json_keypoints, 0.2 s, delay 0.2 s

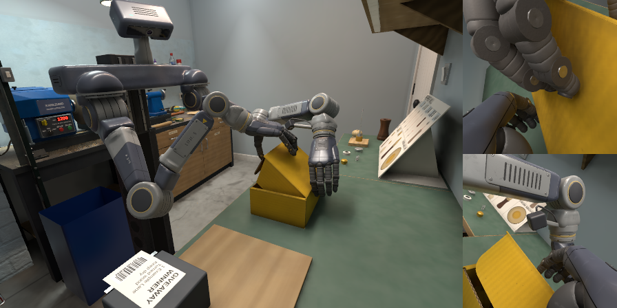R 526 26 157, 22 24 -95, 80 50 31, 70, tips 15 5 124, 21 89 125, 4 89 126, -12 89 122, -27 89 109. L 653 32 74, 14 3 -99, -8 100 2, 54, tips 14 -12 124, 20 -81 125, 4 -82 125, -13 -82 122, -28 -85 109. Base. Camera 764 -605 388, -51 80 -32, 85 52 -6
{"right": {"points": [499.8, -2.9, 270.0, 489.9, 3.2, 142.5, 562.0, 48.5, 170.5], "thumb": [15.4, 4.5, 124.4], "index": [21.1, 89.0, 125.5], "middle": [4.0, 89.3, 125.6], "ring": [-12.4, 89.4, 121.9], "little": [-27.0, 88.8, 109.3]}, "left": {"points": [635.8, 28.0, 192.4, 649.6, 68.6, 74.3, 655.8, -5.5, 73.0], "thumb": [14.5, -12.1, 124.5], "index": [20.4, -81.3, 125.2], "middle": [3.9, -81.5, 125.4], "ring": [-12.6, -82.2, 121.7], "little": [-27.6, -84.8, 108.9]}, "base": [0.0, 0.0, 0.000]}

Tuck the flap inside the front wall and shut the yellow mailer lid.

{"right": {"points": [510.3, -3.0, 253.7, 498.0, 3.8, 126.5, 569.7, 48.4, 152.8], "thumb": [14.4, 5.3, 124.5], "index": [21.0, 89.6, 125.5], "middle": [4.0, 89.5, 125.6], "ring": [-12.4, 89.6, 122.0], "little": [-27.7, 91.1, 108.4]}, "left": {"points": [635.2, 28.2, 191.9, 648.9, 69.3, 73.7, 655.0, -6.3, 72.5], "thumb": [15.3, -11.5, 124.5], "index": [21.2, -82.0, 125.2], "ring": [-12.6, -81.8, 121.6], "little": [-28.0, -84.8, 109.4]}, "base": [0.0, -0.1, 0.000]}
